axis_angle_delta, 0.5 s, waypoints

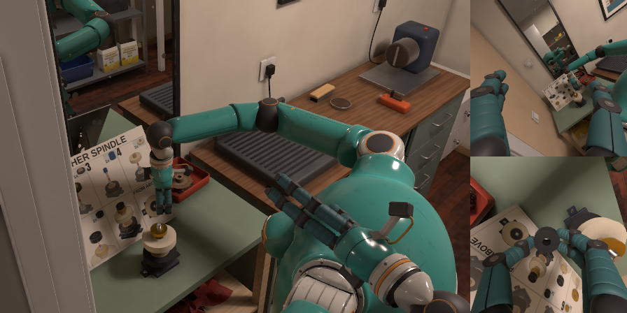R 537 -77 132, 1 0 -100, -66 75 0, 30, tips 0 -28 145, 12 20 147, -12 18 146. L 51 248 616, 86 -51 -1, -41 -68 -61, 126, tips 0 75 145, 12 -74 147, -12 -74 147. Base. Camera -81 789 1085, 34 -73 -59, -88 -46 6

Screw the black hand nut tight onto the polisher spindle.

right position: -3.9 6.6 4.9; rotation: 0.00 0.00 1.00 48.0; gripper: 1.5; thumb: 0.0 1.2 -0.4; index: 0.0 -1.1 -0.4; middle: 0.0 -0.8 -0.3
left position: 0.0 0.0 0.0; rotation: -0.75 0.45 0.48 0.4
base: 0.0 0.0 0.0
